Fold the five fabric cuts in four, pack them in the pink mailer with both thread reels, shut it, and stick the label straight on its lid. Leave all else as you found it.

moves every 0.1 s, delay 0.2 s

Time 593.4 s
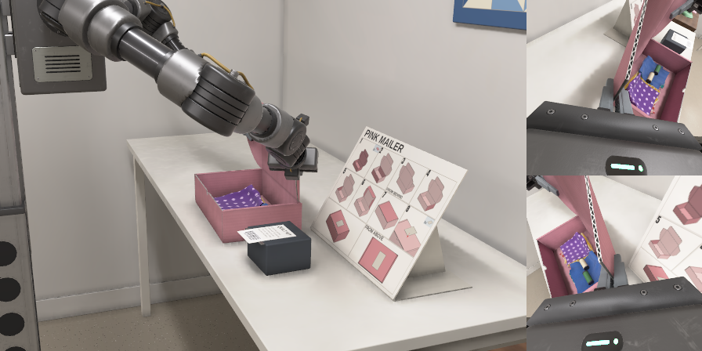C517 R524612637519552583598498478006e482549529 L496612724562553442431501427006e414529782

R500500500500500500497 L500500500
hold
hold
R500500499500500500505
hold
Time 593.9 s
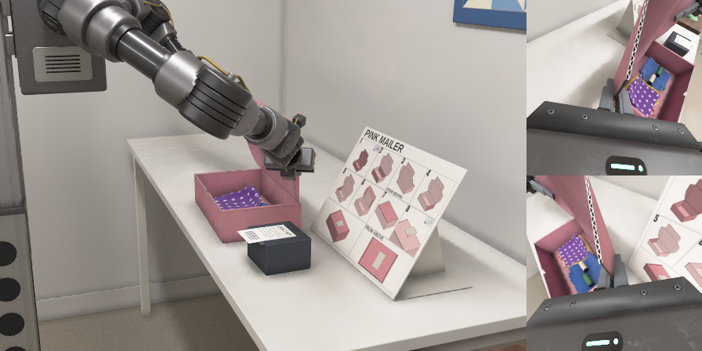C517 R523612637519552583598499478003e482549529 L496612724562553442432501427006e414529782

hold
R500500500500501500500
R500500500500501500497
hold
hold
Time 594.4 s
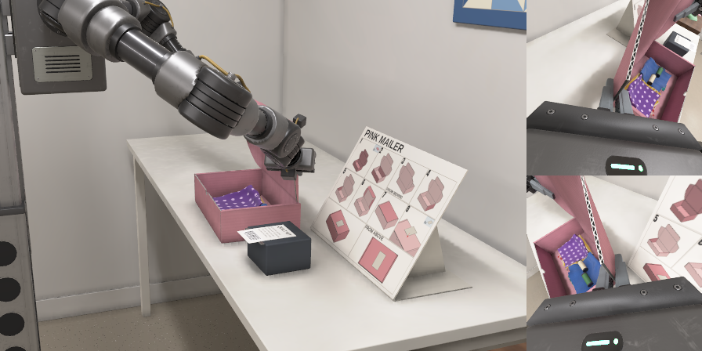C517 R523612637520552583598498478006e482549529 L496612724562553442431501427006e413529782

R500500500500502500505 L500500501500498500500
R499500500500503500500 L500500500500497500500e495504502
R499500500500505500500 L500500500500495500500e492507503
R498500501500507500497 L499500499500492500500e488511504
R497500502500510500500 L499500498500490499500
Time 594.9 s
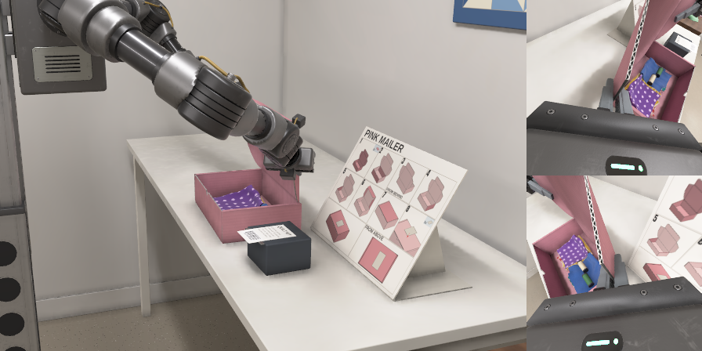C517 R523612637522552582597498476006e482550529 L496612724563553443433501426006e412531783

R497500503501511500500 L499500497500489499500e488513503
R497500502501512500505 L499500497500488499500
R497500502501512501500 L499500496499487500500
R496500503501512501500 L499500496499487500500
R496500503501512500500 L499500496500488500500
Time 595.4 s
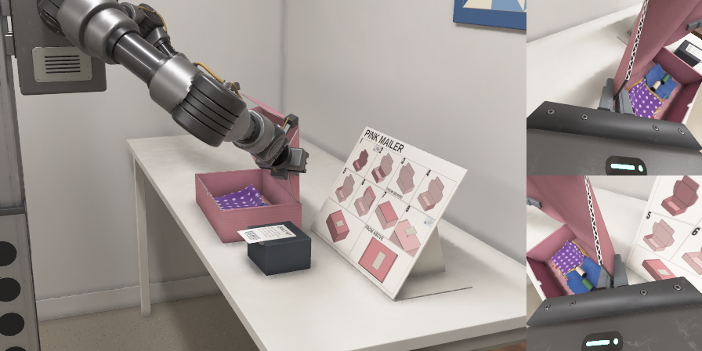C517 R522612638536552578591498459006e479553527 L496612723573552455447502415006e407536784

R496500503500512500500 L499500496500488500500
R496500503500512500497 L499500496500488500500
R497500504500512500500 L499500496500488499500
R497500504501512500500 L499500495500488499500
R497500503501512500505 L499500496499487500500
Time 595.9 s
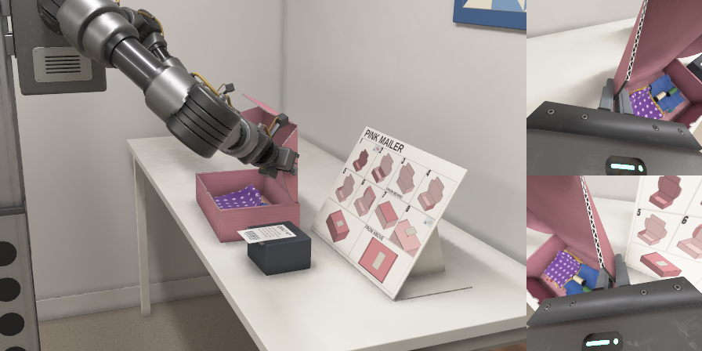C517 R520612639552552568580499440003e476559529 L495612721581552473468501405006e407541783

R497500503501512500500 L500500496499487500500
R497500503501512500500e496515513 L500500495500488500500
R497500504500512500500 L500500495500488499500
R497500504500512500500 L500500495500488499500
R497500504500512500500 L500500496500488500500
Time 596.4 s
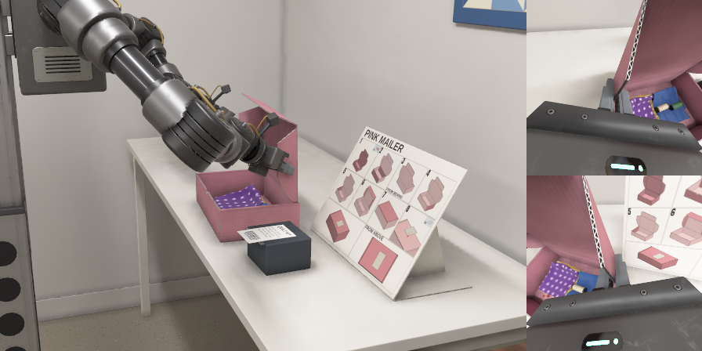C517 R519612640565552556565499424006e474567535 L495612719585552491488501401005e409547779

R498500504501512500500 L500500495500488500500
R498499505501512500500 L501500495500488500500e512514485
R499500504500513499500 L501500495499488499500e514514483
R499500504500513499500 L501500496500488499500
R499500504500512500500 L501500496500488500500
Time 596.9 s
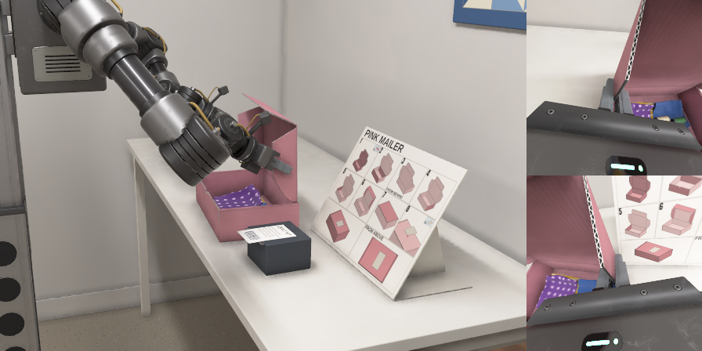C517 R518612641575551542549500413006e470577545 L495612718585552508509500400005e413554773

R499500504500510500500 L501500496500490500500
hold
R500500501
hold
hold
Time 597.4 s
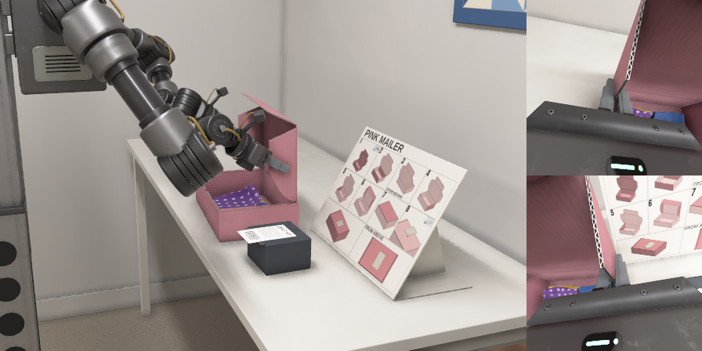C517 R517612642579552532537500407006e468584556 L494613716584552519522500402005e418558766

R500500500500501500500 L500500500500499500500
R500500501500503500500e494507511 L500500499500497500500
R500500502500506500500e489514521 L501499497500494500500
R499500504500508500500e482521533 L501500496500492500500
R499500505500510499500e466530541 L501500495500490500500
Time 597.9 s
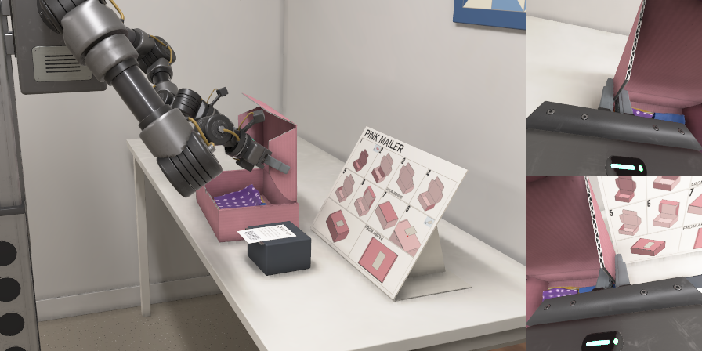C517 R517612643581552529534500406006e466587560 L495612716583551522526500403005e421558764

R499500505500511499500e449535547 L501501496500489500500e548479461
R499500503500513500500e440533551 L502500496500488500500e551471458
R499501502500513500500e443524552 L503499497500487500500e541473462
R499501502500513500500e451515551 L503499496500487500500
R498501502500512500500e461508548 L502499496500488500500e517490478
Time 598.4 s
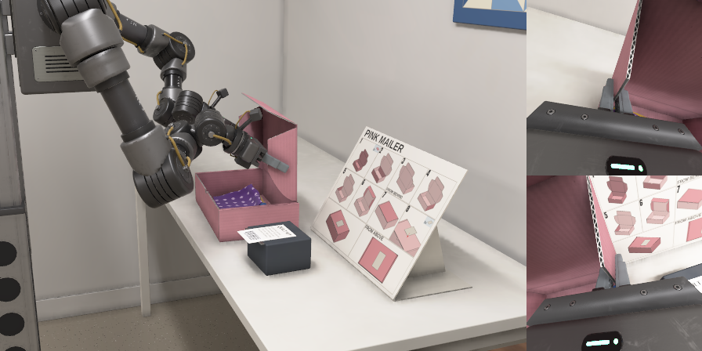C517 R517612645584551516518501402006e443601582 L495613715578552535541500409005e441550747

R498500502500511500500e471503541 L501499497500489500500e509496487
R499500502500509500500e480499532 L501499498500491500500
R500500502500506500500 L501499498500495500500
hold
hold
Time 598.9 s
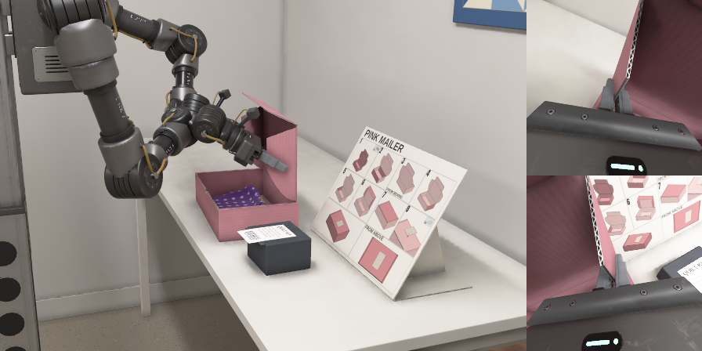C517 R517612646586552500499501400006e430602599 L496613713571552549557499418005e446547740

hold
hold
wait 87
R499500500500499500534e495501501 L500500500500501500535e497501504
R499500499500498500500e491502499 L500499500500502500500e496501508
R499500498500495500500e491503493 L499499501500504500500e494500512
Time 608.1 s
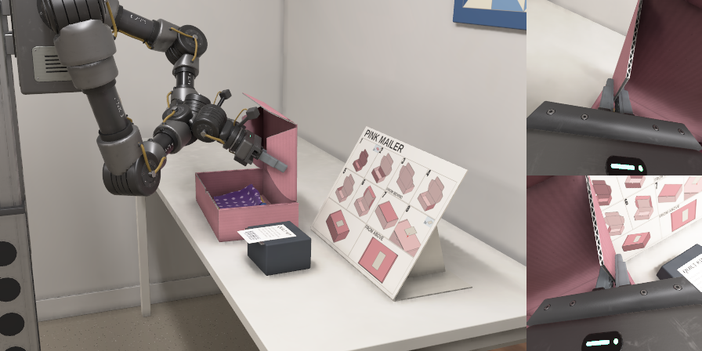C517 R517612646586552500500501400006e430602600 L496612713571552548557499418005e446548740

R499499498499493500500e492504486 L497499501500507500500e493498514
R498499496499490499500e490505480 L496499501500510501500
R497498496500488499500e489506474 L496498501500512500500
R496498494500487500500e494506466 L494497502501514500500
R496496494500486500500e501503460 L493496502501514500500
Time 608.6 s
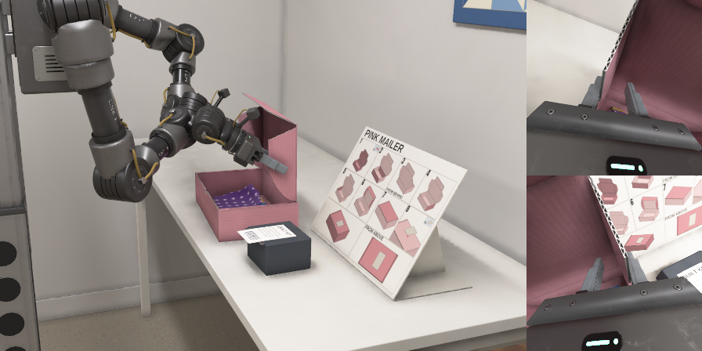C517 R516612644585551513515500401040e425605592 L494612714577552537543500410040e442547748

R496495493500486500500 L492497502500514500500
R495495493500486500500 L492497503500514500500
R495495492500485499500 L491496504500514500500e464507539
R494494491500485499500 L490494505500514500500e458508540
R494494490500486500500 L489494506500514500500e458501539
